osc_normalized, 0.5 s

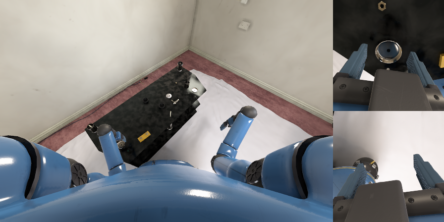R 410 -450 570, 0 0 -100, 0 -100 0, 94. L 338 357 491, 0 0 -100, 27 -96 0, 80. Base. Head 0 58. Camera 99 0 1318, 52 0 -85, 0 -100 0

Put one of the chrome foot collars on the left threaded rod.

[0.000, 0.000, 0.000, 0.000, 0.000, 0.000, -1.00, -0.069, -0.035, -0.171, 0.000, 0.000, 0.000, -0.70, 0.000, 0.000, 0.000, 0.000, 0.000]
